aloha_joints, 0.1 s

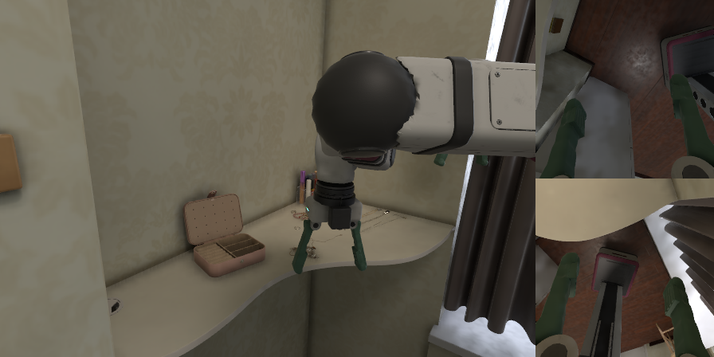R joints 87 -3 32 -164 113 -153, 541 38 232, 0 0 -100, 0 -100 0, 100. L joints -21 94 129 81 -72 35, 296 443 101, 0 0 -100, 0 -100 0, 100. Torso joints 756. Camera -213 614 402, 96 -11 -27, -11 -99 1
[-0.358, 1.636, 2.247, 1.415, -1.255, 0.604, 1.00, 1.518, -0.046, 0.566, -2.854, 1.969, -2.670, 1.00, 0.756]

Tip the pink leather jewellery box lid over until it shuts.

[-0.385, 1.698, 2.248, 1.446, -1.195, 0.608, 1.00, 1.533, -0.043, 0.552, -2.848, 1.968, -2.669, 1.00, 0.731]
